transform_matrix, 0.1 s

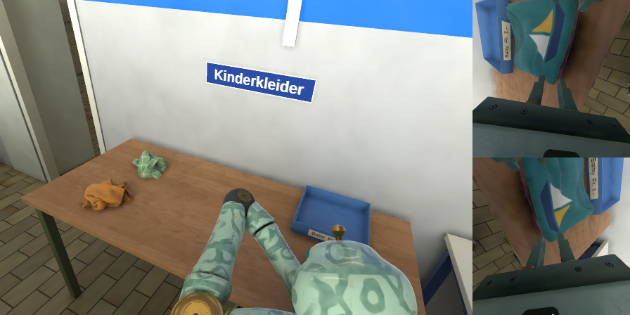R 414 -81 904, 66 3 -75, 75 -3 66, 26. L 416 43 903, 65 -4 -76, -76 3 -65, 26. Base. Camera -147 91 1665, 80 32 -51, 41 -91 6
right matrix: 0.004 0.753 0.658 0.414 0.999 -0.033 0.032 -0.081 0.046 0.657 -0.752 0.904; gripper: 0.026
left matrix: -0.055 -0.762 0.646 0.416 -0.998 0.034 -0.045 0.043 0.012 -0.647 -0.762 0.903; gripper: 0.026
base: 0.000 0.000 0.000

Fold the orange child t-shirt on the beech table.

right matrix: 0.009 0.820 0.573 0.416 0.999 -0.032 0.031 -0.082 0.044 0.572 -0.819 0.925
left matrix: -0.052 -0.824 0.564 0.418 -0.998 0.033 -0.045 0.043 0.019 -0.565 -0.825 0.925
